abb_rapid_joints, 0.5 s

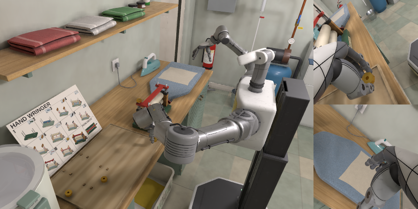R joints -15 83 55 127 91 -94 29, 412 -533 1106, 0 0 -100, 100 0 0, 104, tips 9 -10 133, 25 112 135, 7 113 135, -11 113 131. L joints 91 84 -92 127 125 -45 -46, 492 222 918, 0 0 -100, 3 100 0, 19, tips 15 -31 134, 26 -67 136, 6 -67 135, -11 -43 65. Torso joints 624. Base. Camera 164 1111 1747, 28 -79 -54, -93 -35 3
T_ROB_R: MoveAbsJ [-14.9,82.8,55.1,127.4,91.3,-94.0,28.6], vmax, fine, tool0;
T_ROB_R: g_MoveTo 103.7;
T_ROB_R: Set_thumb [8.8,-10.0,133.1];
T_ROB_R: Set_index [24.9,112.2,134.9];
T_ROB_R: Set_middle [6.5,112.7,135.3];
T_ROB_R: Set_ring [-11.4,113.1,131.4];
T_ROB_L: MoveAbsJ [91.2,83.5,-91.6,127.4,125.2,-44.7,-45.9], vmax, fine, tool0;
T_ROB_L: g_MoveTo 19.5;
T_ROB_L: Set_thumb [15.4,-31.3,134.1];
T_ROB_L: Set_index [26.2,-67.1,135.8];
T_ROB_L: Set_middle [6.1,-66.8,135.1];
T_ROB_L: Set_ring [-10.7,-43.2,64.6];
Set_torso [624.1];
Set_base [0.0,0.0,0.0];

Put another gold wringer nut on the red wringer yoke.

T_ROB_L: MoveAbsJ [103.0,76.7,-89.5,128.2,121.8,-43.9,-22.0], vmax, fine, tool0;
T_ROB_L: g_MoveTo 5.0;
T_ROB_L: Set_thumb [16.9,-50.4,128.5];
T_ROB_L: Set_index [24.4,-56.7,132.7];
T_ROB_L: Set_middle [5.9,-57.6,131.3];
T_ROB_L: Set_ring [-10.7,-44.6,61.5];
Set_base [0.0,-0.2,0.0];
